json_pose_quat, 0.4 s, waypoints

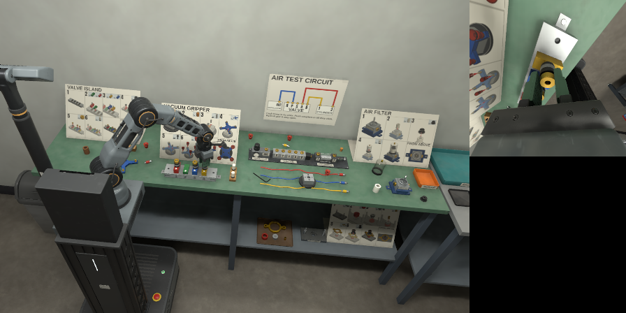R 325 -381 101, 0 0 -100, -83 -56 0, 24. Base. Camera -922 -566 1323, 73 2 -68, 8 -100 5
{"arm": {"position": [0.325, -0.381, 0.101], "rotation": [0.002, 0.884, -0.467, 0.001], "gripper": 0.024}, "base": [0.000, 0.000, 0.000]}

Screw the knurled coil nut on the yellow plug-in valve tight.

{"arm": {"rotation": [0.002, 0.564, -0.826, -0.001], "gripper": 0.014}}
